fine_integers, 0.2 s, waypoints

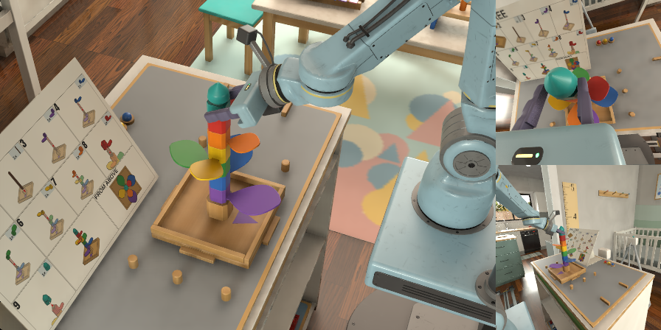R 472 225 301, 86 1 -50, 0 -100 -1, 49. Base. Camera 116 1039 1036, 25 -66 -71, -93 -37 1
47203,22510,30137,-27166,53,-15595,4871,0,0,0

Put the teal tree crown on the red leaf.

46925,22399,30237,-27167,53,-15591,4871,0,5,0
